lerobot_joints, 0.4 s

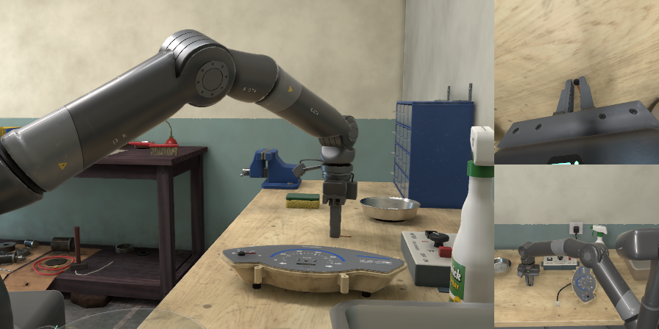R joints -15 54 28 64 -23 67 -118, 693 352 14, 0 1 -100, 36 93 1, 13. Camera 412 -656 307, 8 99 -14, 100 -8 -1
{"j1.pos": -14.6, "j2.pos": 54.1, "j3.pos": 27.5, "j4.pos": 63.6, "j5.pos": -23.3, "j6.pos": 67.2, "j7.pos": -117.7, "grip.pos": 12}

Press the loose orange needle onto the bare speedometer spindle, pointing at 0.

{"j1.pos": -14.6, "j2.pos": 53.5, "j3.pos": 27.5, "j4.pos": 63.4, "j5.pos": -23.0, "j6.pos": 67.9, "j7.pos": -116.9, "grip.pos": 0}
